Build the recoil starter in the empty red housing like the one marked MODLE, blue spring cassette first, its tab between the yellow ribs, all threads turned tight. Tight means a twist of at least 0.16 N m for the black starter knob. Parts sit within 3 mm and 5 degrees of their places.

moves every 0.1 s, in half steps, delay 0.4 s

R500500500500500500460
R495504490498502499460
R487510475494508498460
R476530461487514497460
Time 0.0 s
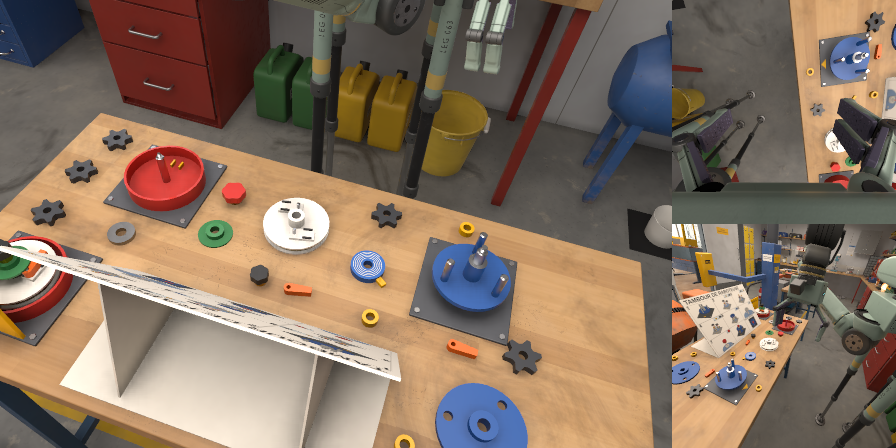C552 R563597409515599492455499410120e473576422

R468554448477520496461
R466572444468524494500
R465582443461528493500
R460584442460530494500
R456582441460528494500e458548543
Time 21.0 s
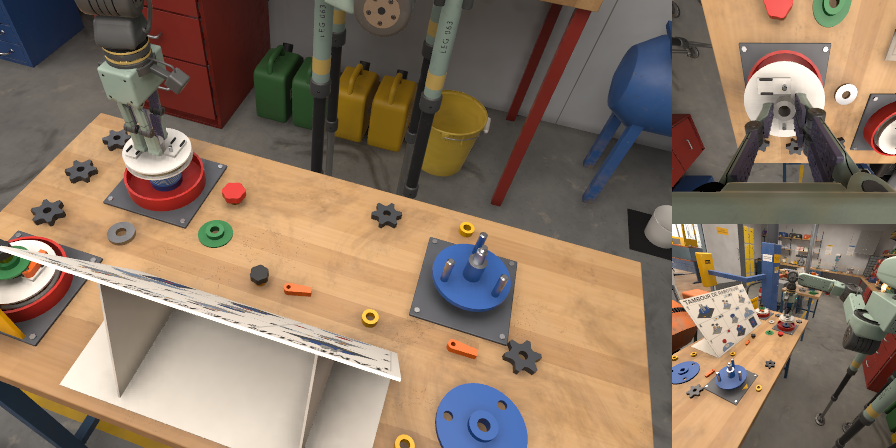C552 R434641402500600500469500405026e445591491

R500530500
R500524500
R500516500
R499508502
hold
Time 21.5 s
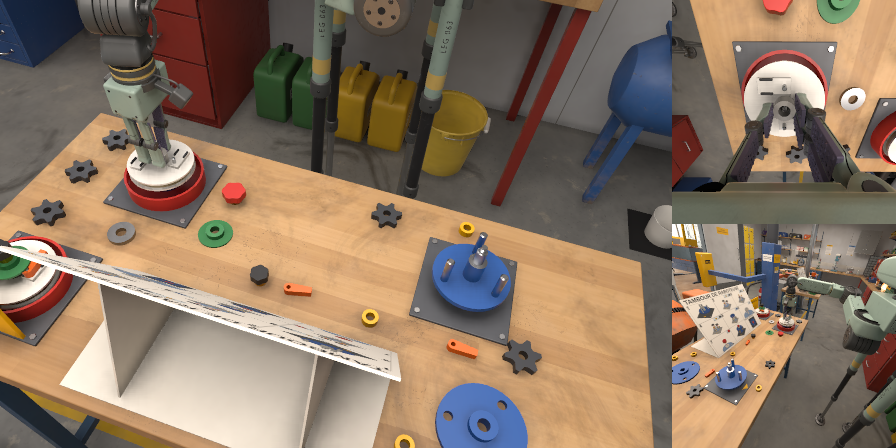C552 R434648402500600500469500405026e444595491

hold
R500502500500500500512
hold
hold
hold
hold
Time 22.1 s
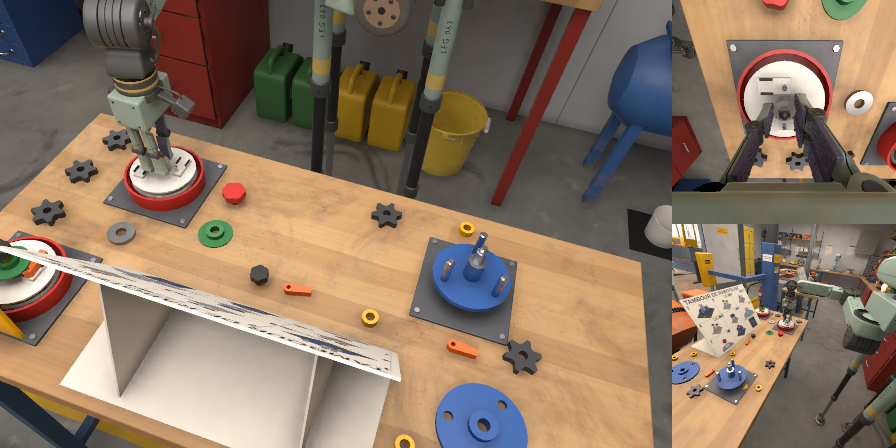C552 R434652402500600500469500405026e444597492

hold
R500488500
R500468500
R504446493496500505490
R514428478488500514500
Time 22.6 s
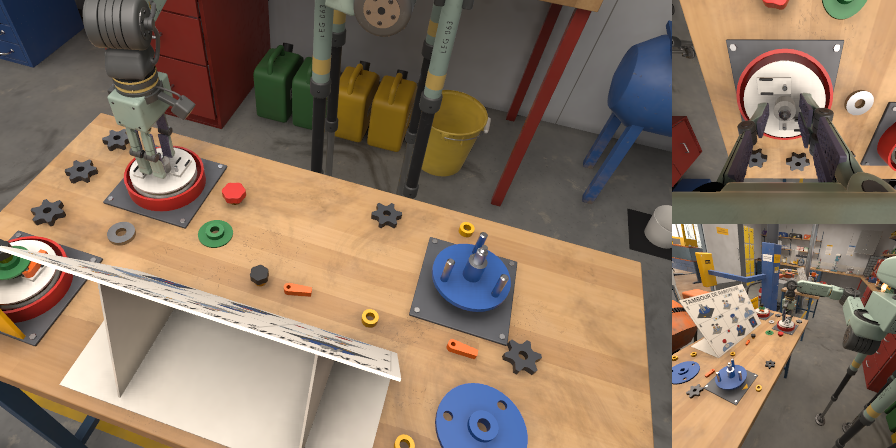C552 R434653402500600501469500405038e444597492

R529428457476500524500
R546454431467500532500
R558476415457500537500
R563492415452498535500e498504499
R568496416447496531500e493518496
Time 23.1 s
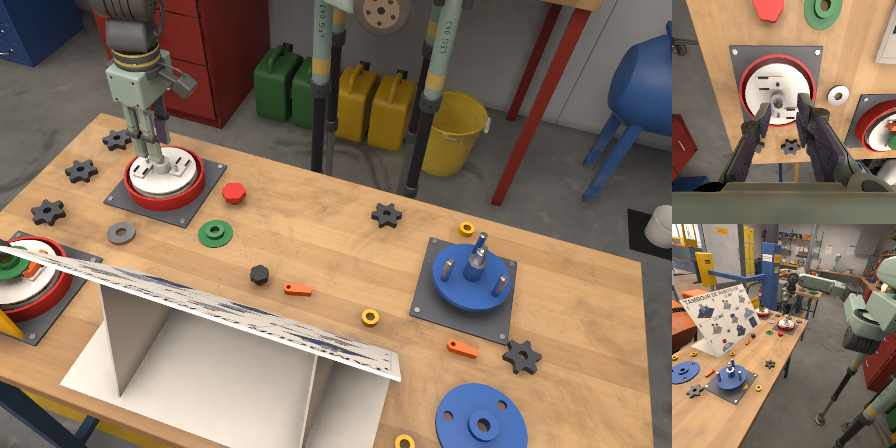C552 R436640399493600494469492405029e445591492

R572498417447494525500e488526487
R579498418449492517500
R585498420459492504500
R587500424473492495500
R585502428484492488500
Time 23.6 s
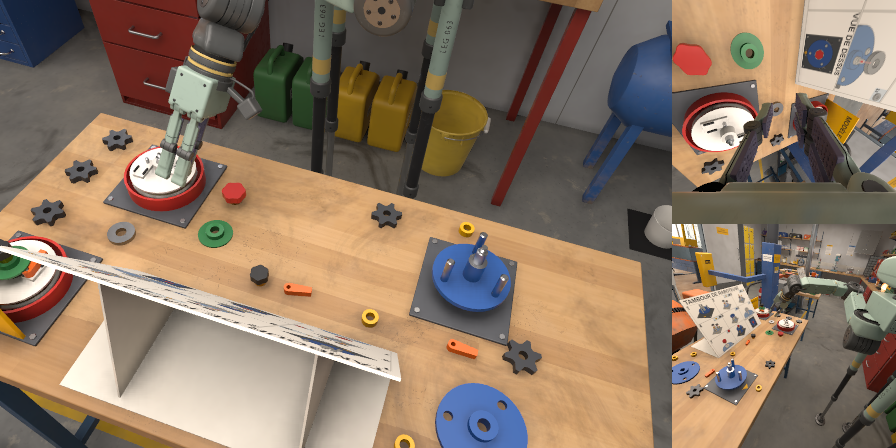C552 R451635379466584458478450416028e446589491

R590502432489490485500
R592500437492490485500
R595500436492492485500
R596500440493492483500
R598500445493490483500
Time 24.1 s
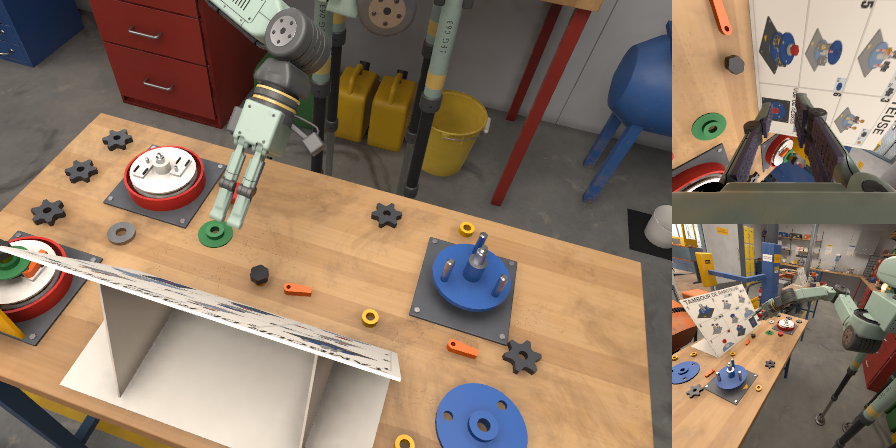C552 R474634358467565432484425436028e443595475

R600500449493490483500
R601500450496492483500
R602500456500492484500
R603502460514492483500
R602502464533494483500
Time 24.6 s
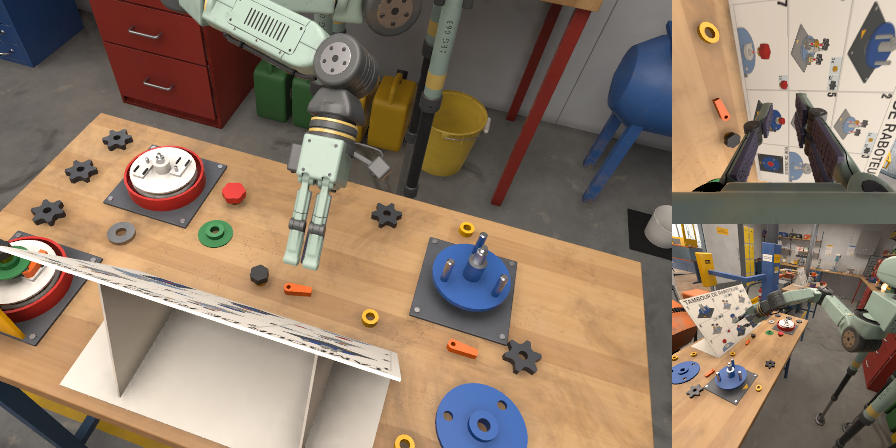C552 R502634340484564425478424439028e447599452

R604506468547494485500
R600514473554496489500
R595524479558496494500
R584532485555498497500
R569536491545498500500
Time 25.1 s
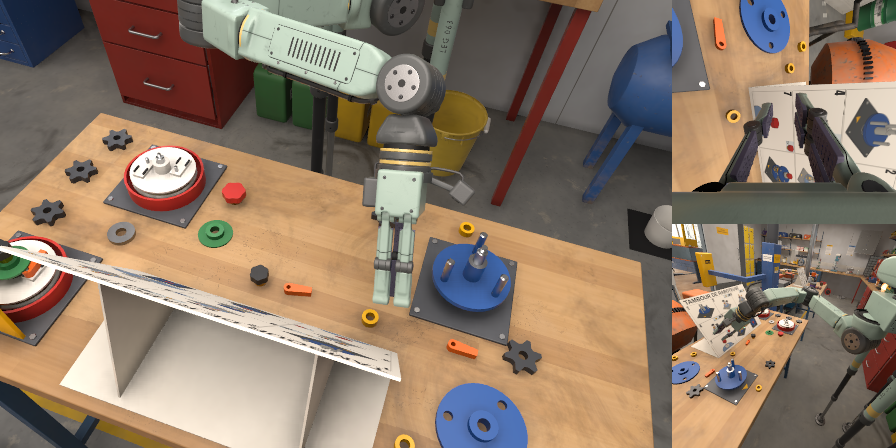C552 R531635329499577436471438427028e459599427

R555540492538498501500
R539544494531500503500
R530550496526500504500
R520548499520500504500
R508536499511500502500
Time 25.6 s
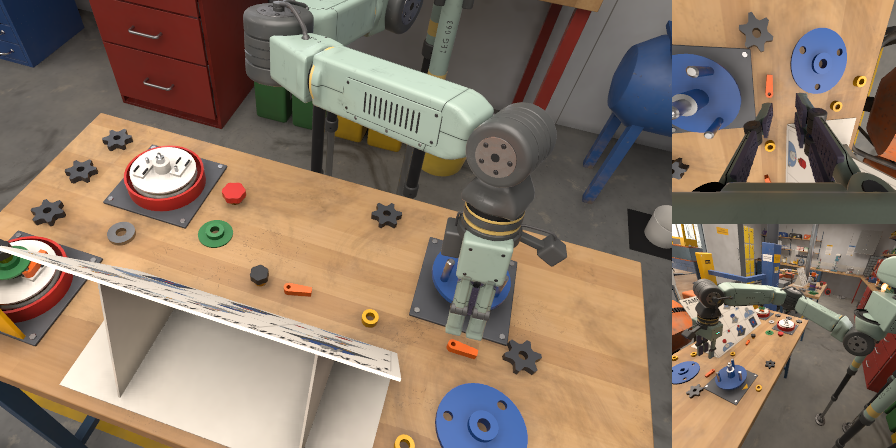C552 R553643325503598480472482406028e487597403

R502524501504500501500
hold
R500502500500500500500
hold
hold
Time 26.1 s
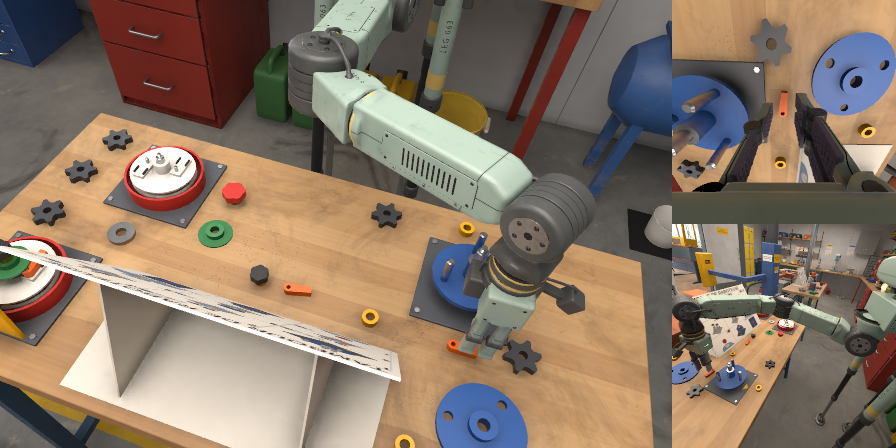C552 R559654325500600500472500404028e502602394

R500510500500502500492
R501520498
R500516497500502500500
R500508500
R500516500
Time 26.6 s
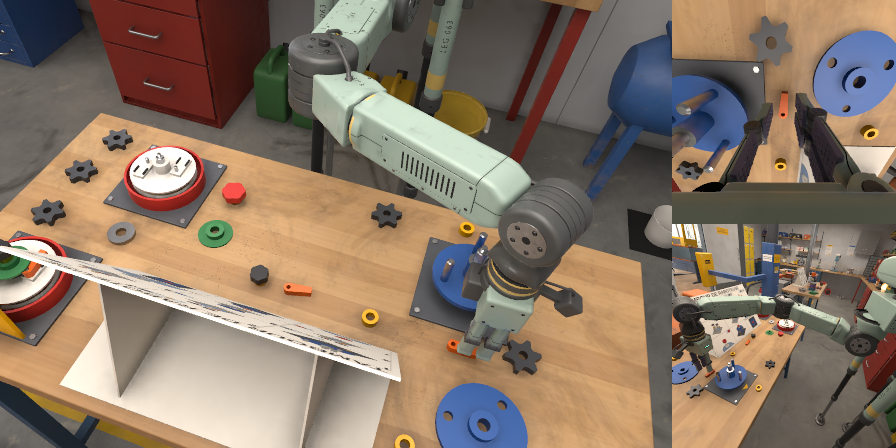C552 R559655325500600500472500404028e502603394

R500528500
R500528500
R500518500
R500508500
hold
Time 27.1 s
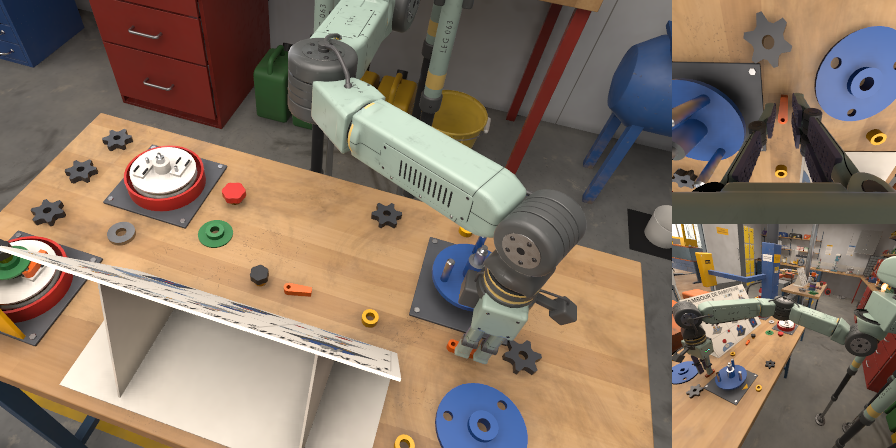C552 R559660324500600500470500404020e502605394

hold
R500500500500500500480
hold
R500502500
hold
hold
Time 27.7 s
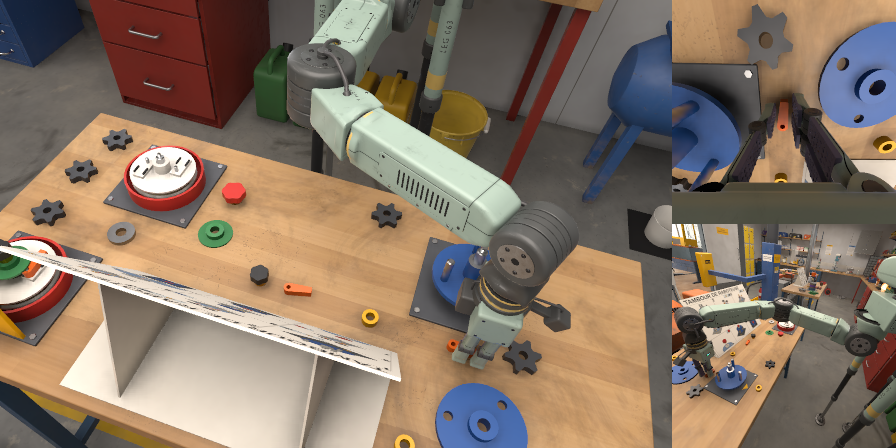C552 R559663324500600500470500404020e502607394

hold
hold
hold
R500486500
R498468499496504499500
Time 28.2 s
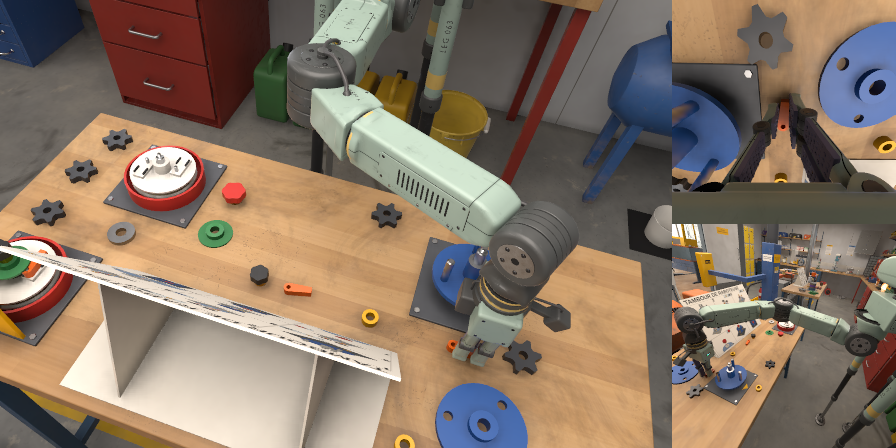C552 R559663324500600500470500404012e502607394

R492448501484510497500
R482438503476516495500
R468436504468518494500e426476539
R458440506463518491500
R442446508455520491500
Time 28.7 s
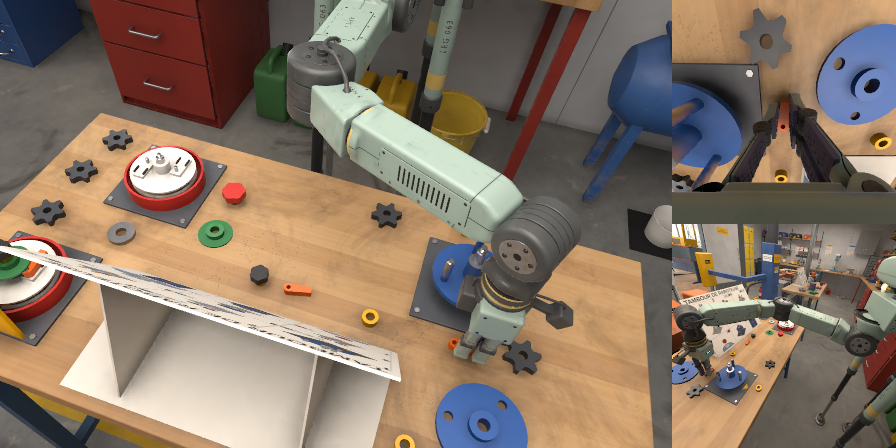C552 R559660324500600499469499405012e501605394

R431450512450522491500
R419456517444524491500
R411462524446524493500
R401472529449524495500e412520601
R397480533456524496500e426532598
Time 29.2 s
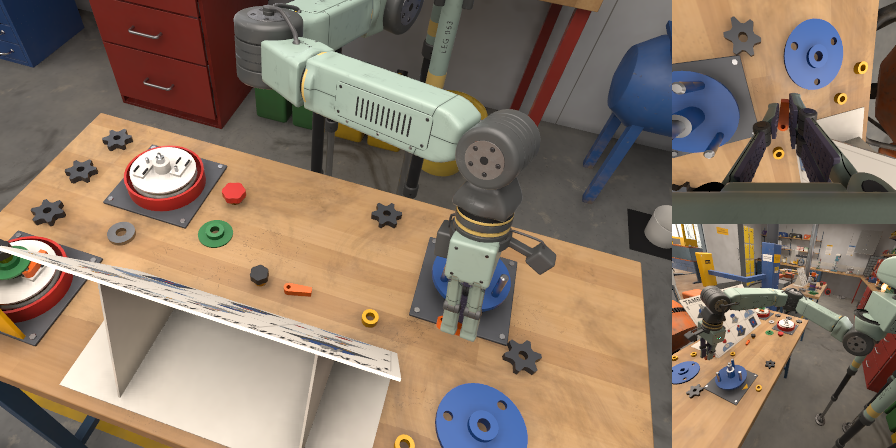C552 R549644326504594466453472416012e480599406

R396490537473526495500
R398496542491526495500
R396500545500528494500
R397502546501528496500
R399502550503526497500
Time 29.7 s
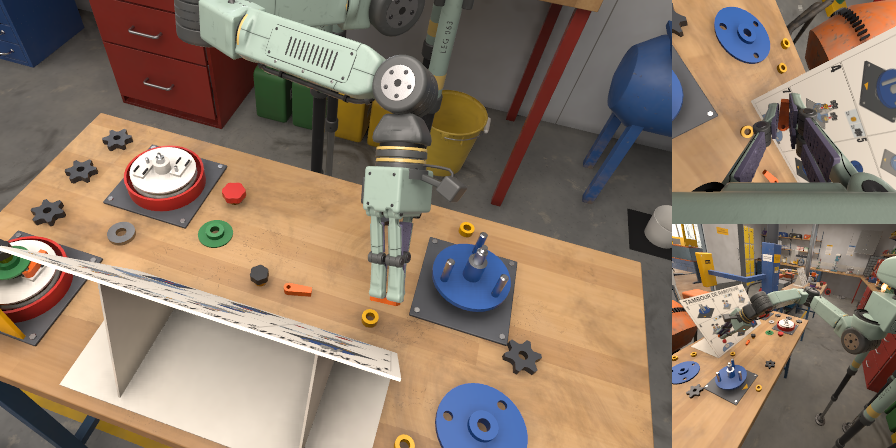C552 R527635331498569428436444447012e455601433

R400500551501526496500
R402500555501528496500
R401502557501528496500
R404502560500528497500
R405500561500528497500
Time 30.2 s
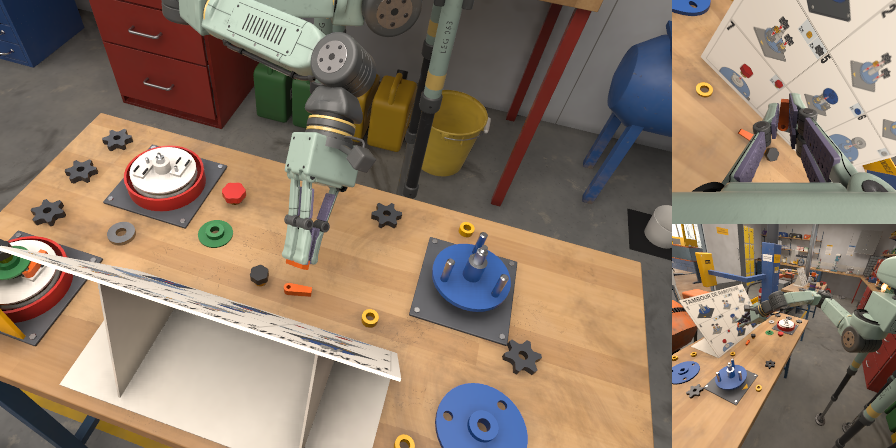C552 R496634344481564425422444472012e445605455

R408500563505528494500
R410500565512526489500
R409502569524528481500
R412504572535528472500
R421502570541526464500
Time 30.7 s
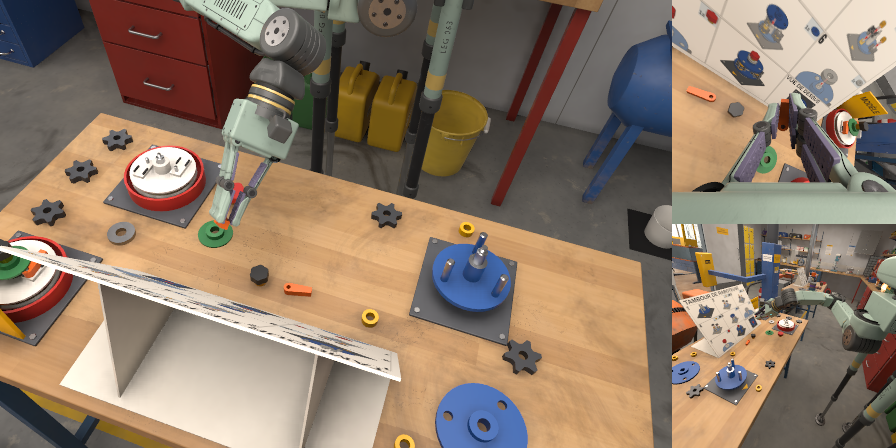C552 R469634360465565432415447493012e441608476

R427502569544526461500
R427504572544526458500
R431508570538526459500
R437524567534526461500e502480489
R446542559530524465500e502482491
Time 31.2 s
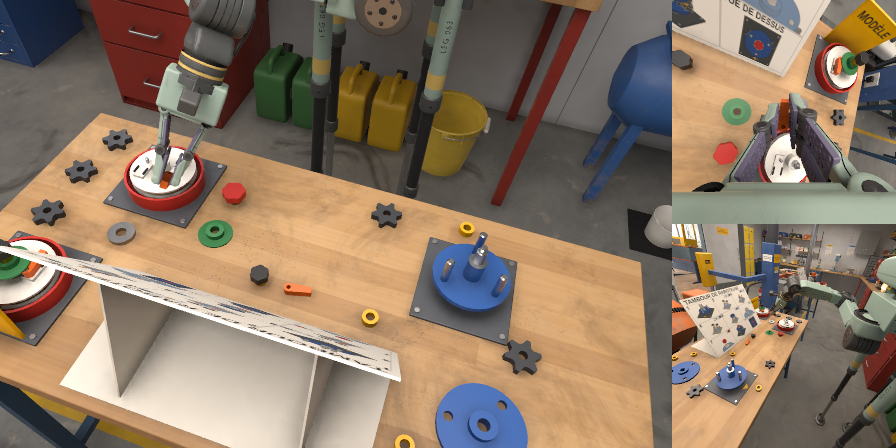C552 R445635378467585460406466505012e442603488

R467550535517516480500e500498494
R490546512507506495500
R499528502
hold
R500502500
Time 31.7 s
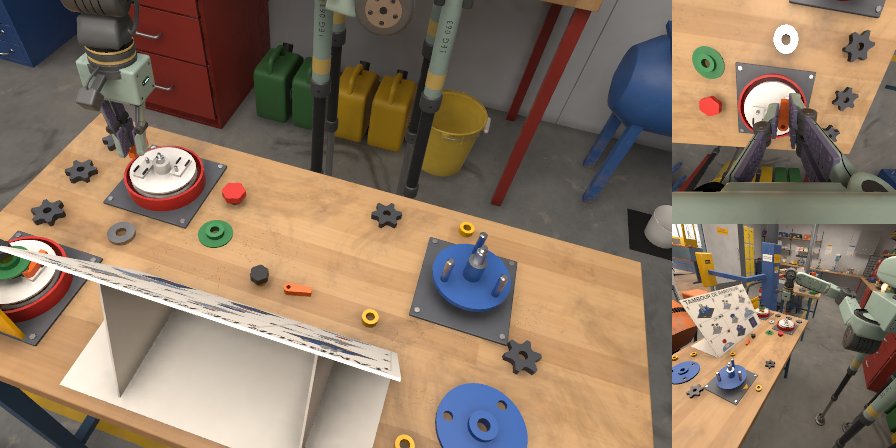C552 R427640397498600497402498522012e443598486

hold
hold
hold
R501502498
R500508497498500499500
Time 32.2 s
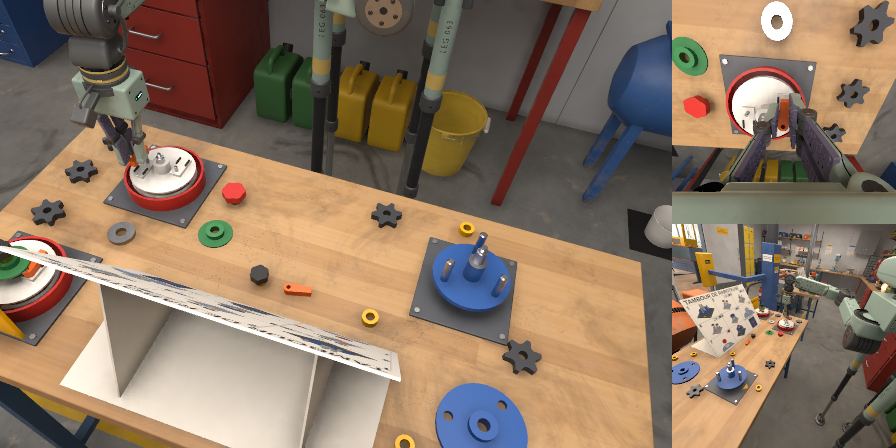C552 R425647399500600500403500524012e442600486

R500512497
R500514500
R500514500
R500512500
R500512500
R500512500
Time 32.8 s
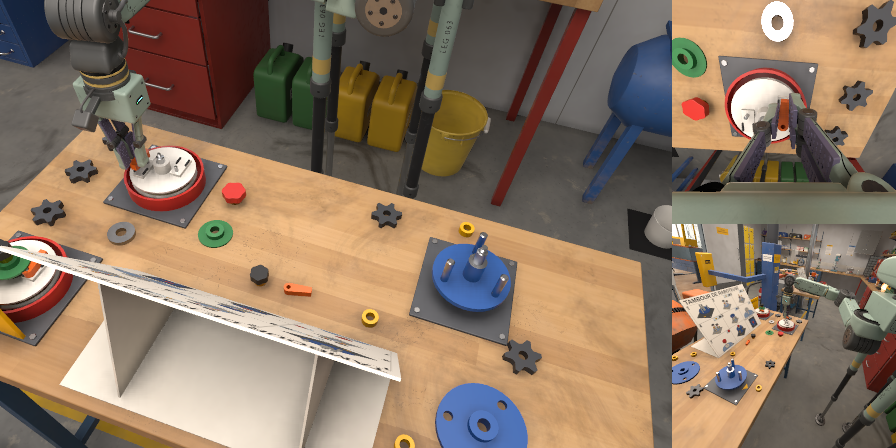C552 R425648398500600500403500524012e442601486

R500508500
hold
hold
R500502500500500500510
R500502500500500500508
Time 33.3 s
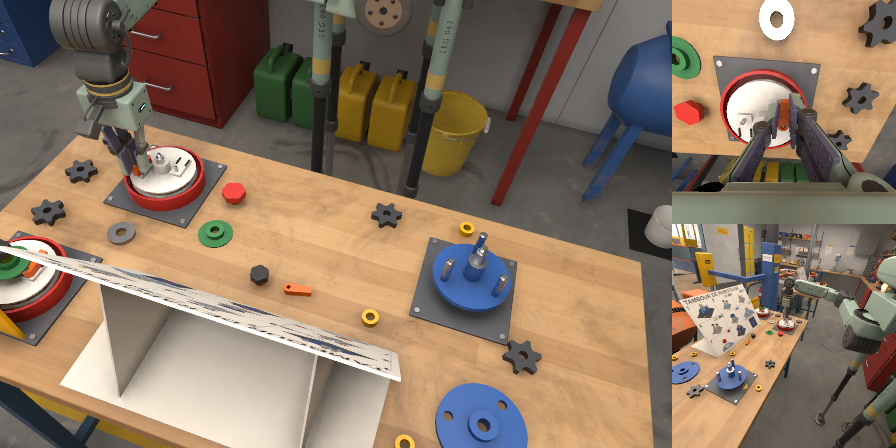C552 R425652398500600500403500524012e442603486

hold
R500500500
R500488500
R500468500
R507446495496492505508
R519428484491480513500
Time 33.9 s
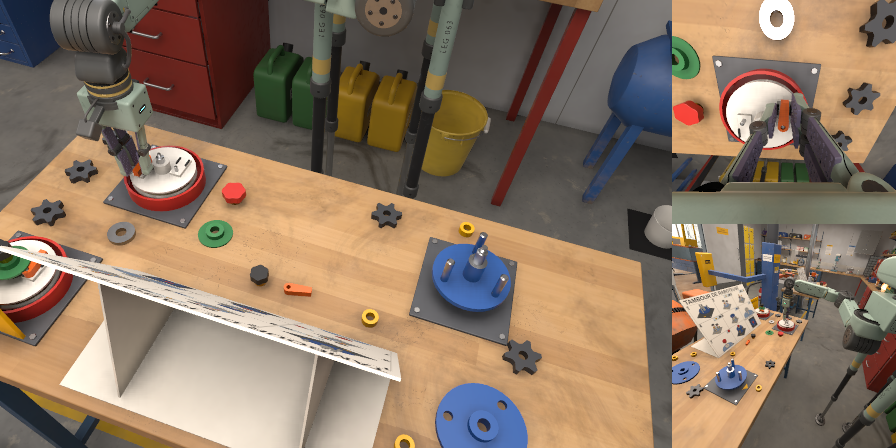C552 R426652398500600500403500524019e442603486

R538432472485468524500
R554454459478462531500
R563478451474460536500
R566492448472462539500
R567498447470462540500
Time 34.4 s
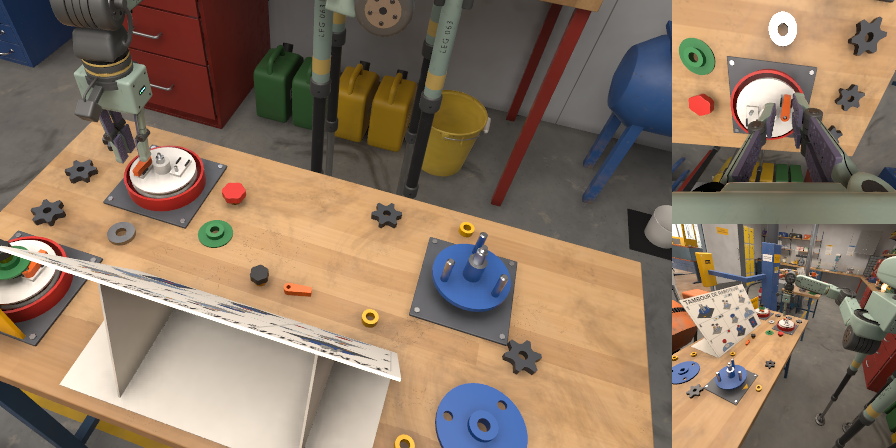C552 R427641397496600496402497517024e443598487

R567500447470462540500e498516509
R571498445472462539500e494522498
R575498443472460539500e496514489
R585498438483456532500e496500468
R588500438503456518500e498484438
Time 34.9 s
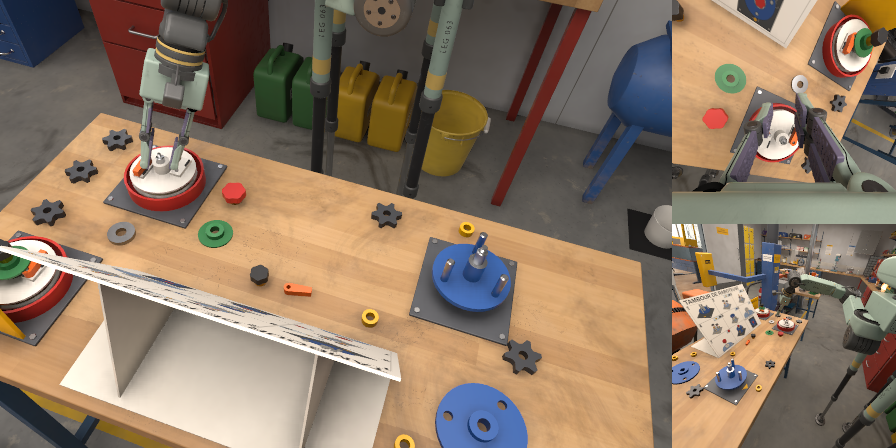C552 R442635385471591470406467489028e444595492

R584504440526458504500e501474413
R581506443541458496500
R576508449546462492500
R572514454548464491500
R568524458549462489500
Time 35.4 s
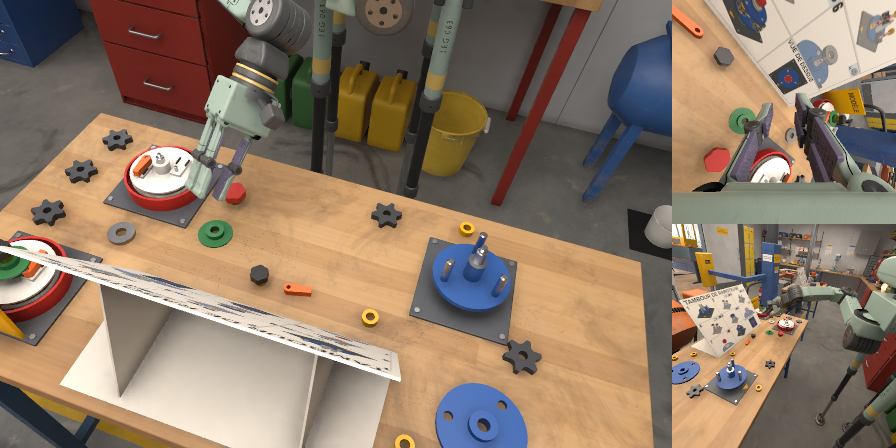C552 R463634370462570439431435468028e443596484

R564534460548462491500
R560546464545460491500
R550560469542460491500
R534562479534466495500
R518554489521474497500
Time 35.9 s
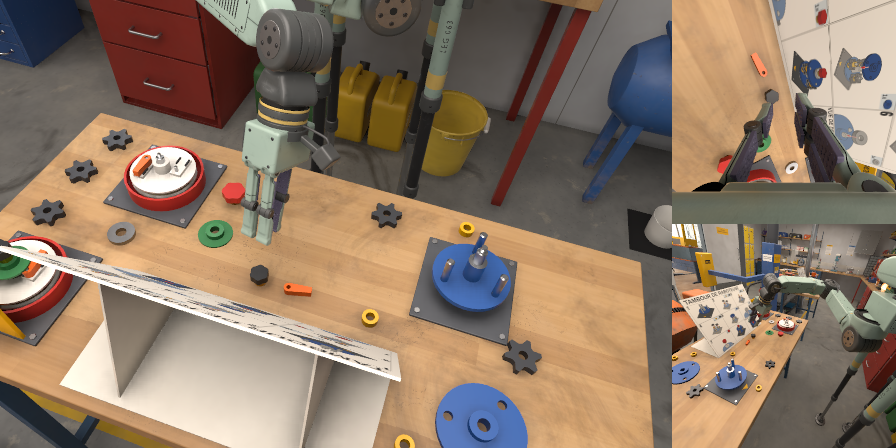C552 R486638355487593466452464420028e449589453

R507536498511484496500
R500514500
hold
R500500500499500502500
hold
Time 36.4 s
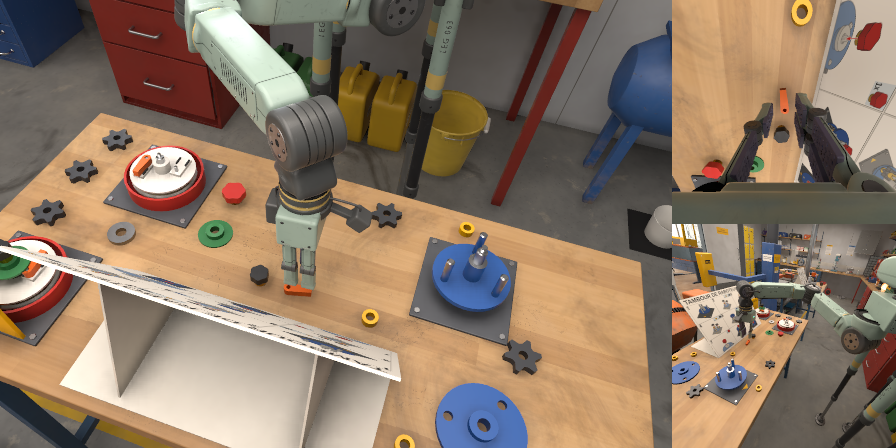C552 R498653348499600499482499402028e458596429

R500506500
R500516497500502500500
R500528497
R500534500
R502530501
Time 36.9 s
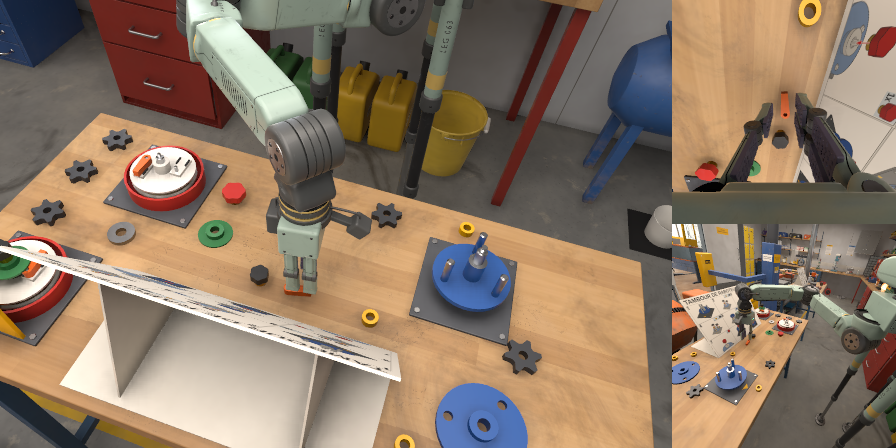C552 R498655348500600500484500401028e458598429

R500522500499500502500
R500514500499500502472
R500508500
hold
hold
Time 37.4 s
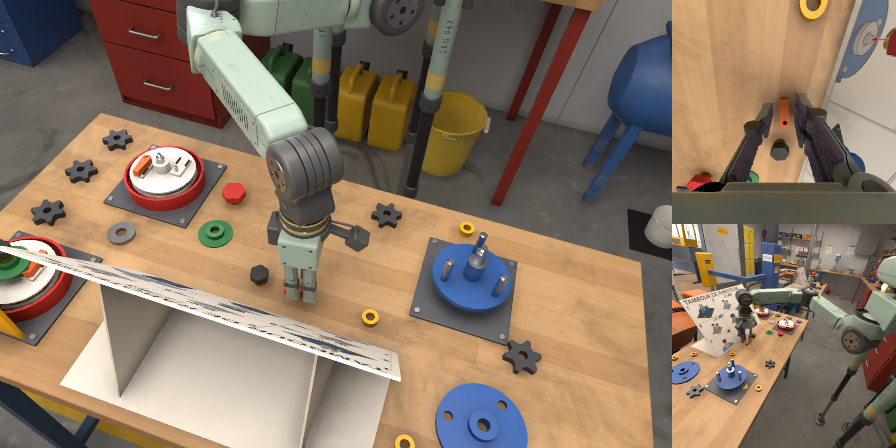C552 R498662348500600500483500401028e458601428

hold
hold
hold
hold
R500480500497496500500
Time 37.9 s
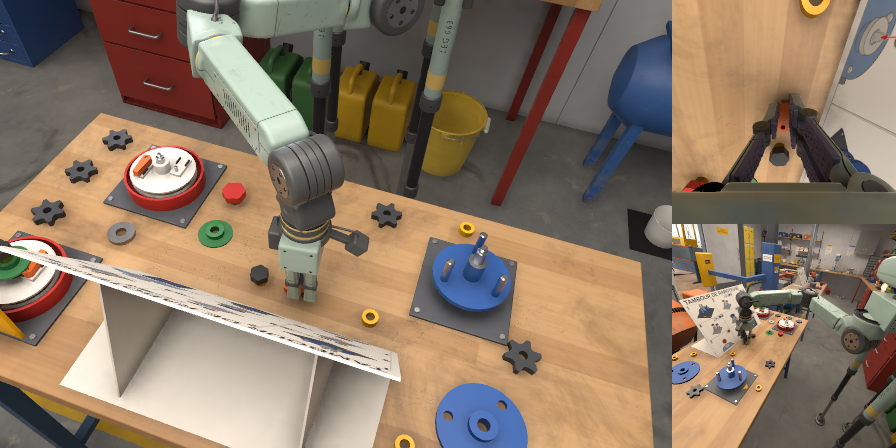C552 R498664348499600500483500401013e458602428

R497458503493490502500
R488438511481478507500
R480426520468468512500
R471430530462464520500
R463438540459464526500e460478608
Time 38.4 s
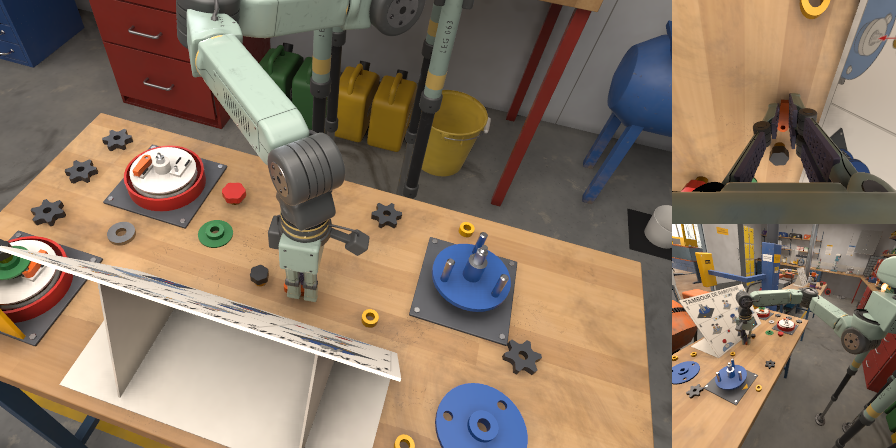C552 R498662348499600499485499401012e458601429

R459450547461466530500e464490612
R456458551464468535500
R452464556468470541500
R449472559472472545500
R444478565482472548500
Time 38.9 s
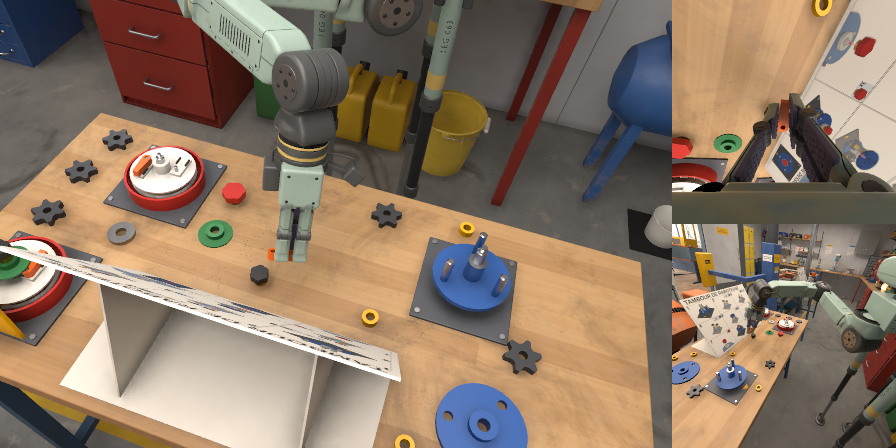C552 R493646353491596473511474404012e449593449

R440484570496472547500
R441492571520474535500
R443500569543476521500
R442504564554476507500e518470534
R445502561557474501500e501506514
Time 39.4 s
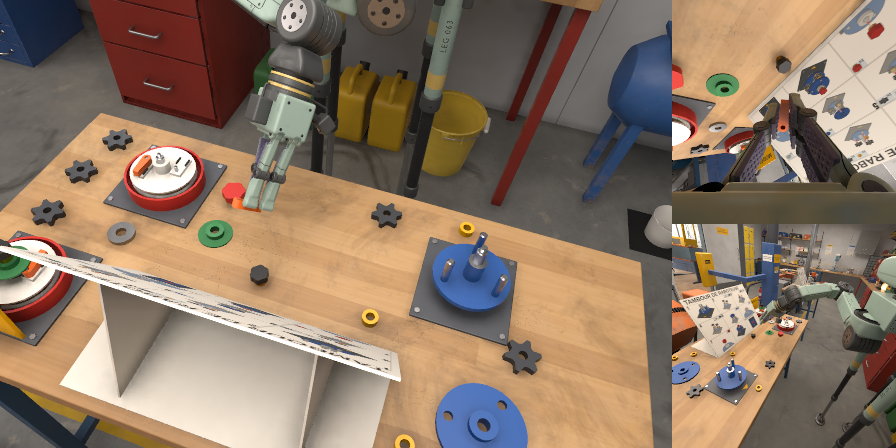C552 R479635370470573439554460426012e444590481

R446502559553472493500e495520503
R443502557553470488500e496510499
R440504557550466482500
R440512554545464478500
R441528550539462476500
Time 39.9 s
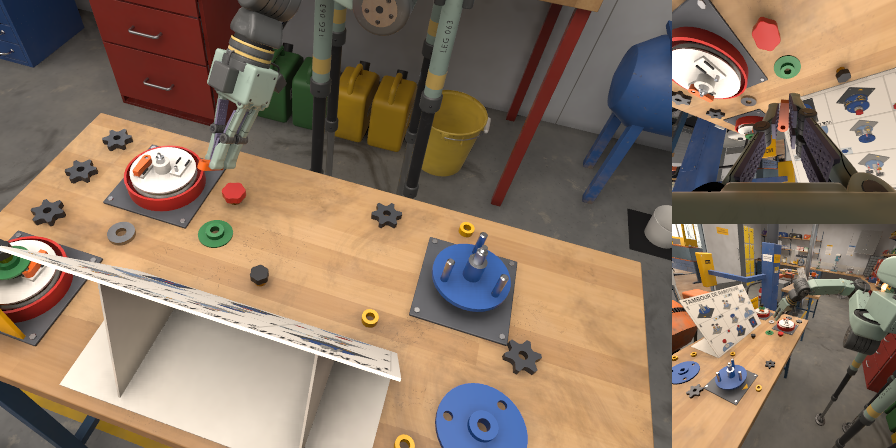C552 R463635388470586458577496437012e448585498

R448546542531462476500
R470550522517476486500
R491546508
R502528501
hold
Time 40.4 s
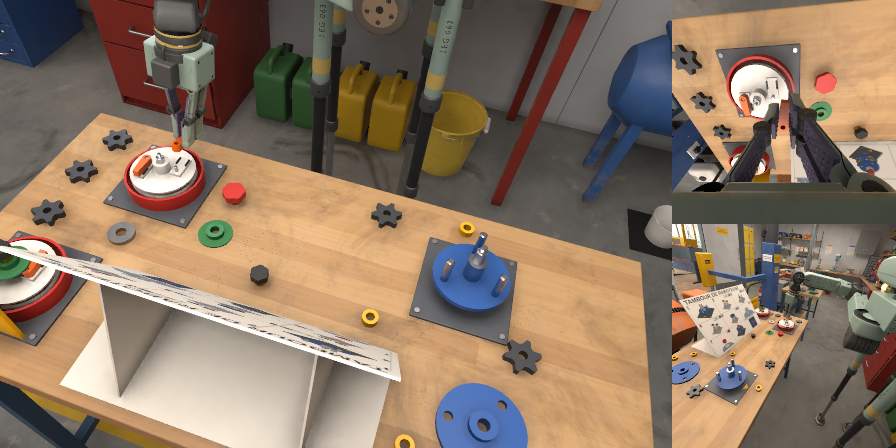C552 R446638403493599492594504466012e446590497

hold
hold
R500504497
R500508497501502498500
R498510499
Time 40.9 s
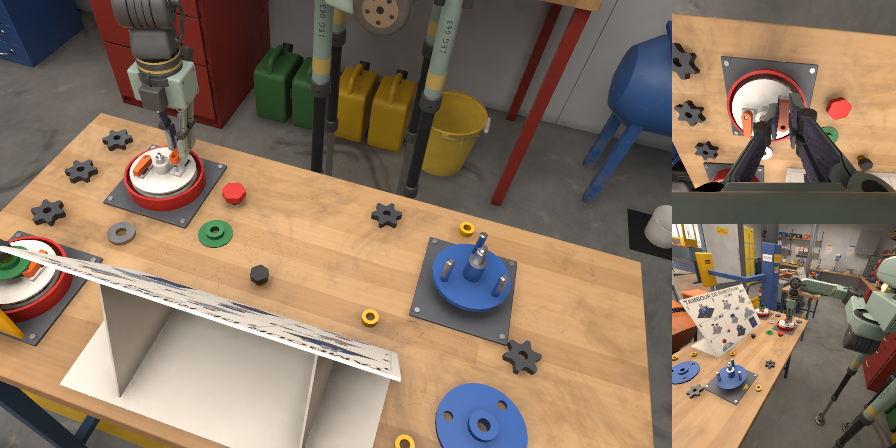C552 R442647406500600500597500477012e445596496

R500512500
R500514500
R500514500
R500514500
R500512500
R500508500
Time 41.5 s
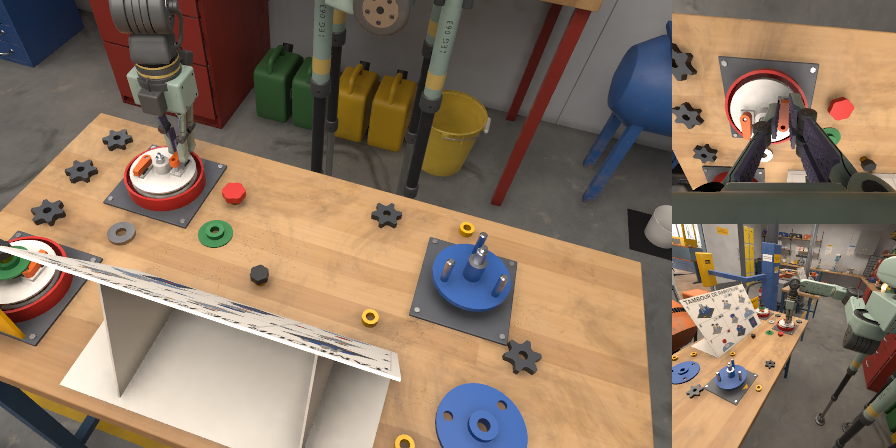C552 R442649406500600500597500476012e444597495

hold
hold
R500500500500500500510
R500500500500500500508
hold
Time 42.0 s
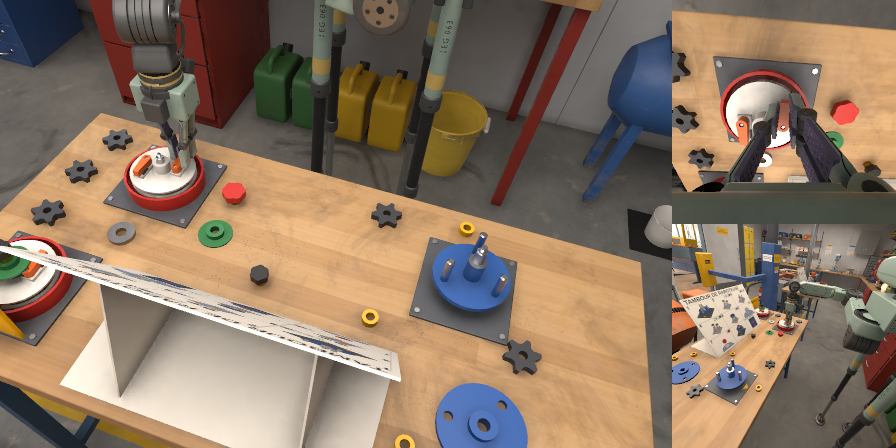C552 R442652406500600500597500476012e444598496

hold
R500490500
R500470500
R506460487497502503525
R517464465491502511500
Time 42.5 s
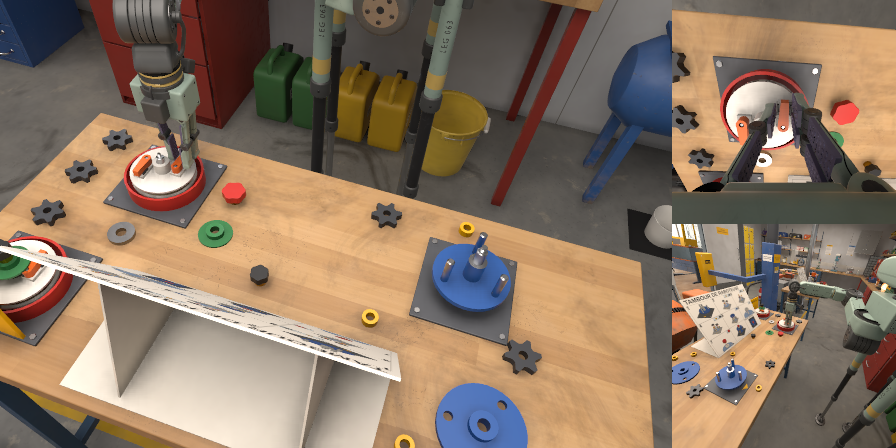C552 R442652406500600500597500476020e444598496

R528476443484502515500
R536490431477504520500
R542500420480504514500
R546506416493504502500
R545520420506504490500
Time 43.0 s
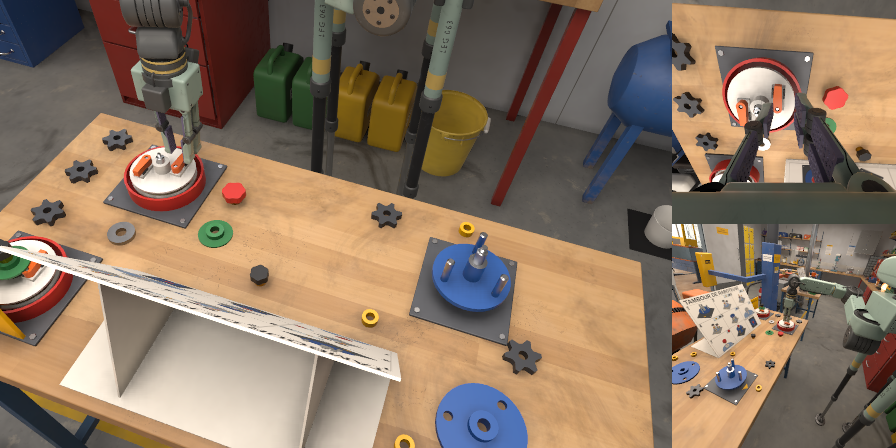C552 R445644401495600496597504475031e444594494

R539536433519504482500
R525544456520504483500
R514544478513504488500
R507532492505502494500
R501514498501500498500
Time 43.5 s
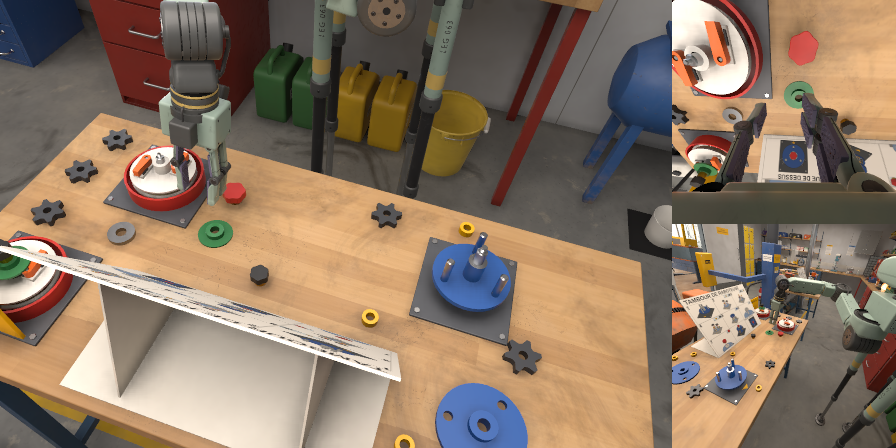C552 R457647380492599491595505470045e444593477

hold
hold
R500512500
R501524498
R500532497
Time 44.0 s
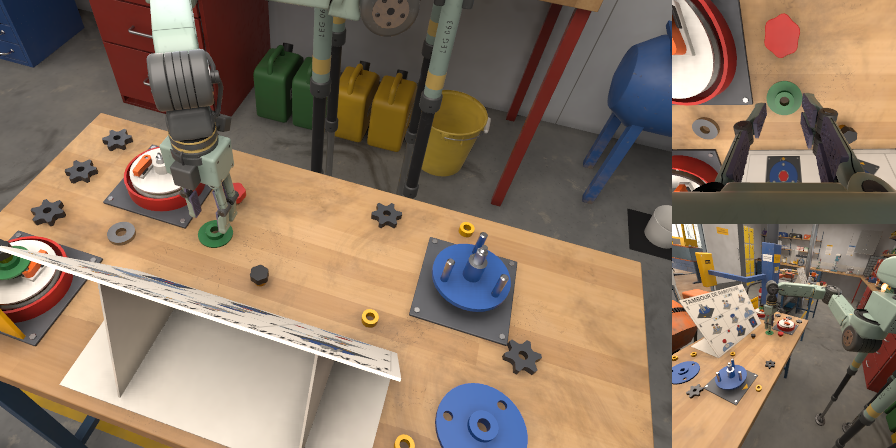C552 R460655375500600500595500469045e444597464

R501534498
R500528500
R499518502500500500460
R500510500500500500460
R500504500500500500460
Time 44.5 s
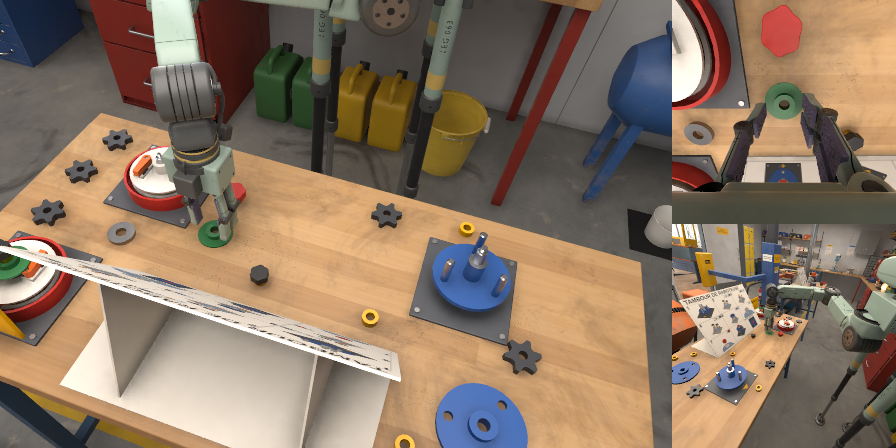C552 R460660375500600500595500469045e444599464

R500502500500500500461
hold
R500500500
hold
hold
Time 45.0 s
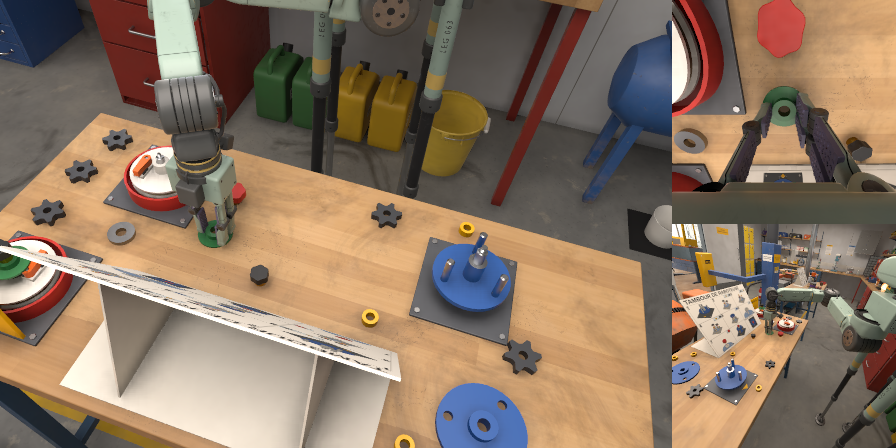C552 R460664375500600500595500469029e443602464

hold
R500482500499502502500
R499462502496504502500
R493444505490510505500
R487432512484518510500
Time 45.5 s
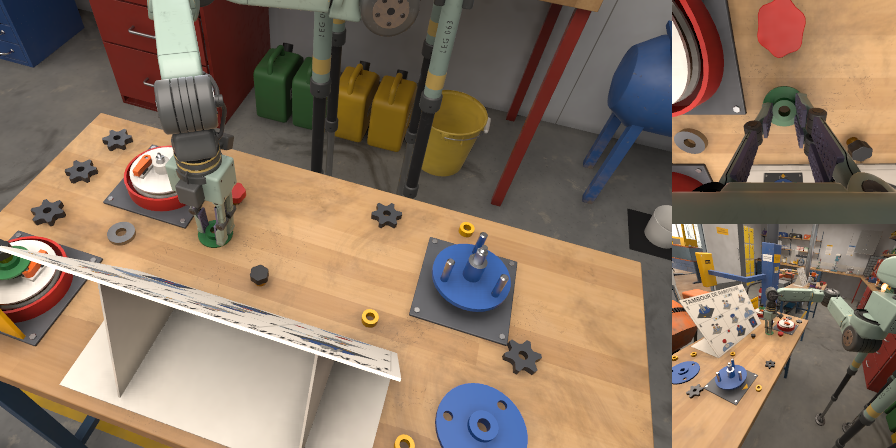C552 R460664375500600500595500469028e443602464

R476430524480520514500
R466434534480520514500
R454446547487522509500
R443462559495524503500
R442480564507524492500
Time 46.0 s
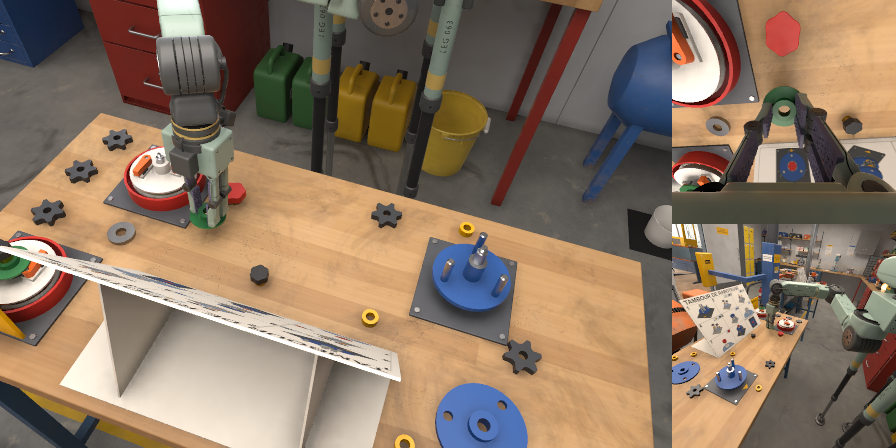C552 R458651377494599491591502460028e443596469

R445494561516522485500
R446500559519520482500
R452502556517518483500
R465506541512514489500
R476510527508510494500
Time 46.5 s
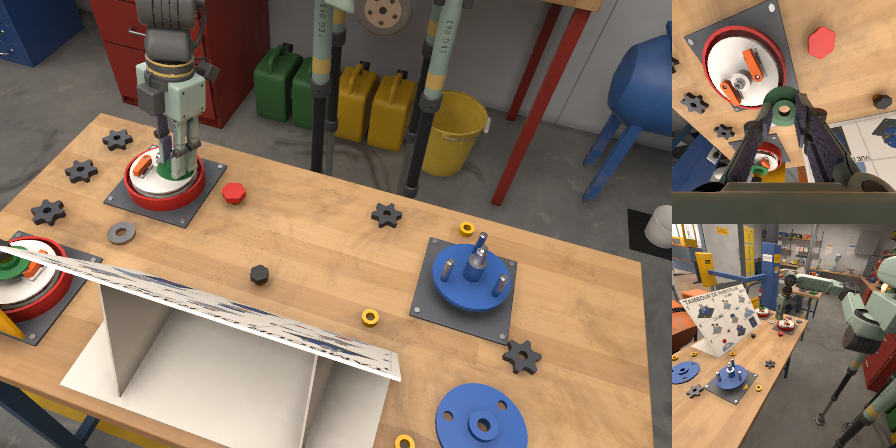C552 R446640389488598486582502443028e445590487

R490508512
hold
hold
hold
R501506498
